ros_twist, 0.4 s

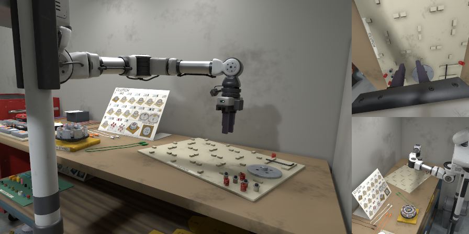R 633 -429 142, 0 1 -100, 96 -29 0, 29. Base. Camera -174 -592 299, 90 42 -14, 43 -90 4

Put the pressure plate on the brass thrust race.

twist: {linear: {x: -0.005, y: -0.233, z: -0.040}, angular: {x: 0.01, y: -0.01, z: -0.13}}
gripper: {position: 0.029}
cmd_vel: {linear: {x: 0.000, y: 0.000}, angular: {z: 0.000}}
